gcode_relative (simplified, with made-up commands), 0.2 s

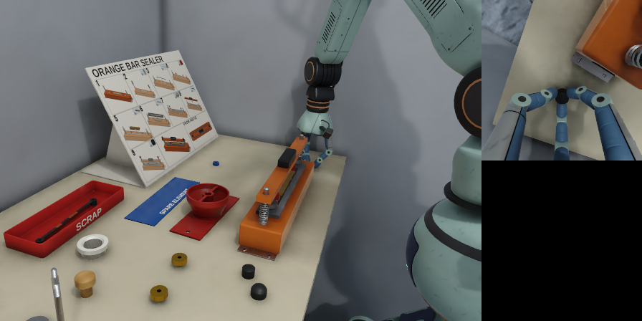R 346 -260 19, 0 0 -100, 99 16 0, 18, tips 0 -16 147, 15 9 147, -15 9 147. Base. Camera 51 748 437, 42 -82 -38, -88 -48 7

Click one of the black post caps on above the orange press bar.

G91 G1 X0.0 Y0.0 Z0.0 A0.0 B0.0 C0.0 S2.2
M100 (thumb) 0.0 4.3 -1.8
M100 (index) -6.4 -3.3 -3.4
M100 (middle) 6.4 -3.5 -3.4
